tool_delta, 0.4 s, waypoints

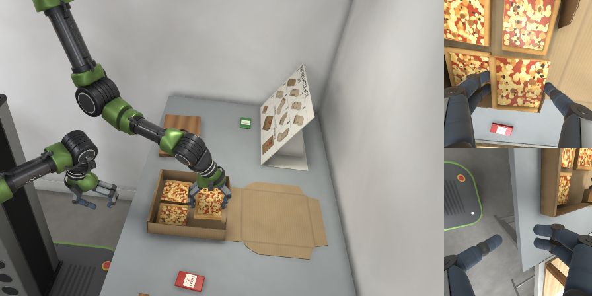R -282 912 767, 46 89 -3, 89 -46 -5, 45, tips 0 -32 130, 12 31 131, -12 31 131. L 42 924 818, 0 100 1, 100 0 -1, 85, tips 0 51 146, 12 -51 147, -12 -51 147. Base. Camera 1828, 6 64 76, 100 -9 0

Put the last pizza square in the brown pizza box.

R500500500500500500501t500500500i500500500m500500500 L491506549500499505485t500496500i500503500m500504500 B500500500
